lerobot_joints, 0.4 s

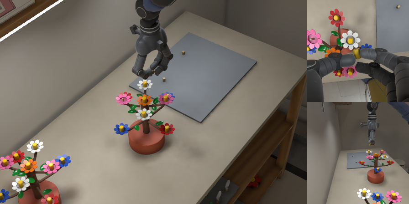R joints 129 12 -123 93 -67 37 -78, 790 -5 267, -2 -2 -100, -44 -90 3, 3, tips 0 -16 159, 15 13 161, -15 6 159. Torso joints 551. Base. Camera 306 1153 1390, 27 -65 -71, -93 -36 -3
{"j1.pos": 129.2, "j2.pos": 12.4, "j3.pos": -123.2, "j4.pos": 92.6, "j5.pos": -67.0, "j6.pos": 37.3, "j7.pos": -78.0, "grip.pos": 2, "thumb_x.pos": 0.0, "thumb_y.pos": -16.2, "thumb_z.pos": 158.8, "index_x.pos": 15.2, "index_y.pos": 12.8, "index_z.pos": 161.1, "middle_x.pos": -15.2, "middle_y.pos": 6.0, "middle_z.pos": 159.5, "t1.pos": 550.5, "forward.pos": 0.0, "left.pos": 0.0, "turn_left.pos": 0.0}

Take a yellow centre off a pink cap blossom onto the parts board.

{"j1.pos": 128.2, "j2.pos": 16.3, "j3.pos": -120.8, "j4.pos": 95.5, "j5.pos": -70.0, "j6.pos": 35.7, "j7.pos": -61.7, "grip.pos": 0, "thumb_x.pos": 0.0, "thumb_y.pos": -14.0, "thumb_z.pos": 157.8, "index_x.pos": 15.2, "index_y.pos": 9.2, "index_z.pos": 159.5, "middle_x.pos": -15.2, "middle_y.pos": 6.5, "middle_z.pos": 159.4, "t1.pos": 550.5, "forward.pos": 0.0, "left.pos": 0.0, "turn_left.pos": 0.0}
